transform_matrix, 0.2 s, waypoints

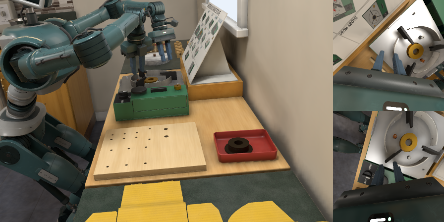R 400 -97 153, -6 23 -97, 86 50 7, 25. L 529 71 141, 11 -24 -96, -86 -52 3, 25. Base. Camera 407 -1280 506, 7 91 -41, 99 -11 -8
right matrix: -0.502 0.863 -0.058 0.400 0.835 0.501 0.227 -0.097 0.225 0.066 -0.972 0.153; gripper: 0.025
left matrix: 0.504 -0.856 0.111 0.529 -0.823 -0.516 -0.240 0.071 0.263 0.029 -0.964 0.141; gripper: 0.025
base: 0.000 0.000 0.000

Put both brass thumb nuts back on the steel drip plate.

right matrix: -0.785 0.617 -0.062 0.451 0.606 0.784 0.132 -0.129 0.130 0.066 -0.989 0.157
left matrix: 0.771 -0.619 0.149 0.498 -0.600 -0.784 -0.155 0.094 0.213 0.030 -0.977 0.140
